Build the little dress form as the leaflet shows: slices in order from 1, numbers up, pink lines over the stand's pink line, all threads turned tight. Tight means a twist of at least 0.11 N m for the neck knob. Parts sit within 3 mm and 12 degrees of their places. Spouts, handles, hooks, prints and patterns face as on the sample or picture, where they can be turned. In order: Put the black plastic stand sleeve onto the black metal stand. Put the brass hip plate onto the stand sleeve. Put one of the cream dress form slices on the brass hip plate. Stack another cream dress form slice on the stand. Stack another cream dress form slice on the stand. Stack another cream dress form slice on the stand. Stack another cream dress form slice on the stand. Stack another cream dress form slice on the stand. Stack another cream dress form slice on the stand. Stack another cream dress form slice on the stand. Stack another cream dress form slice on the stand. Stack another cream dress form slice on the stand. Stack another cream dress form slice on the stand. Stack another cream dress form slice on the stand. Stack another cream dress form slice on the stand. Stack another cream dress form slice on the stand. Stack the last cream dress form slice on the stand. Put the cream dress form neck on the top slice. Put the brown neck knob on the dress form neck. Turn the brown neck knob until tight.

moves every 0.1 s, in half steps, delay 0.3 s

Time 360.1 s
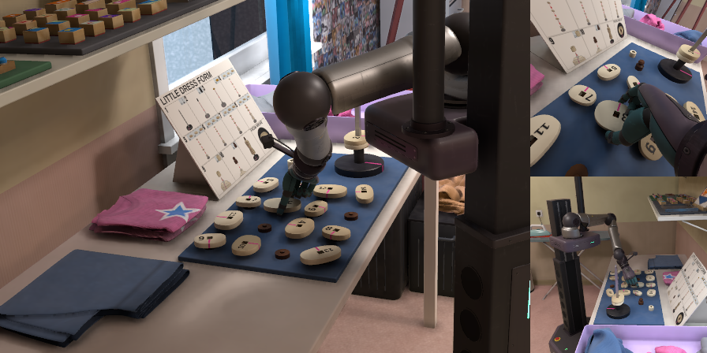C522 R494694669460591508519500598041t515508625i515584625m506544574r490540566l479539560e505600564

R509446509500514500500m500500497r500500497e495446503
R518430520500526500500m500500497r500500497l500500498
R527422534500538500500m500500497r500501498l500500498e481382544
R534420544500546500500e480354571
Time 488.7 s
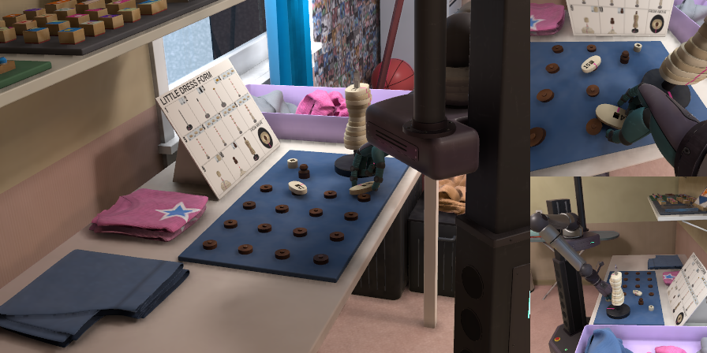C522 R545694689474588461439516577033t515514625i515580626m507544574r490540566l479539559e630576675

Rt500504500
Rt500504500i500495500
Rt500504500i500495500
Rt500501500i500498500
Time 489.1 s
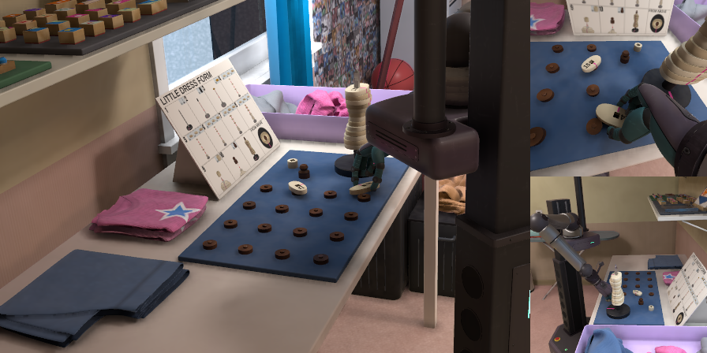C522 R545694689474588460439516577027t515518625i515575626m507544574r490540566l479539559e630576675

Rt500505499i500494499m500500499r500500498l500500499
Rm500500497r500500497l500500497
Rt500506499r500500497
Rm500500497r500500497
Rm500500497l500501498
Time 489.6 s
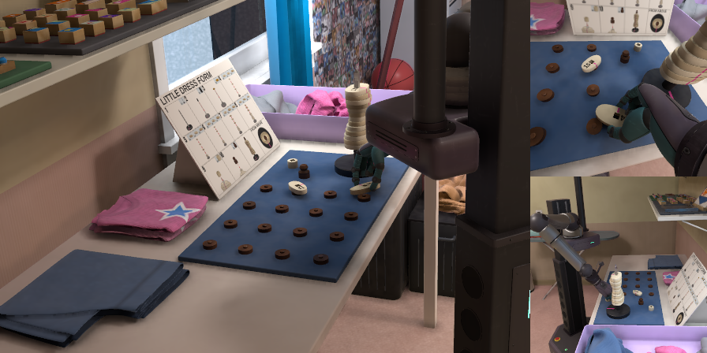C522 R545694689474588460439517577025t515519625i515574626m507544573r490540565l479539558e630576675

Rr500501498
hold
hold
hold
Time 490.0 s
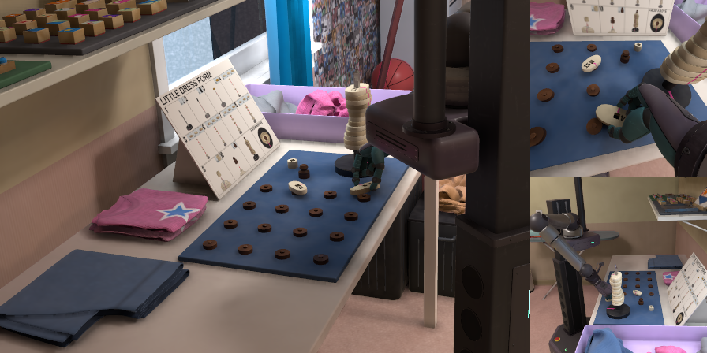C522 R545694689474588460439517577024t515520624i515574626m507544569r490541561l478540555e630576675

hold
R502500499
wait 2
R501478497508500503500
R502456495519500507500
R503436492527498510500
R503434492527498510500
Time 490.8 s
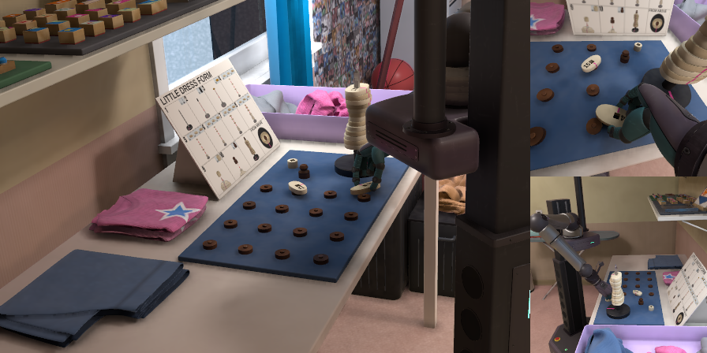C522 R545694689474588461439516577024t515520624i515574626m507544569r490541561l478540555e630576675

R502452495519498509500
R500472496
hold
R499496498
